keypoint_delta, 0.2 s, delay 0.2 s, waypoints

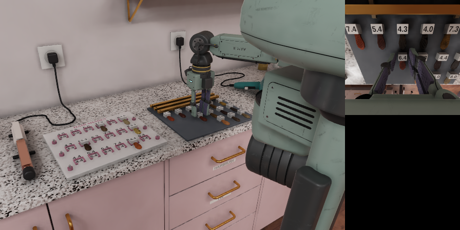R 101 442 917, 0 100 -1, 85 0 53, 32. Base. Camera 476, 0 45 89, 100 -1 0

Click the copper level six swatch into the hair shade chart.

R500500500517500510482500490 B499500500
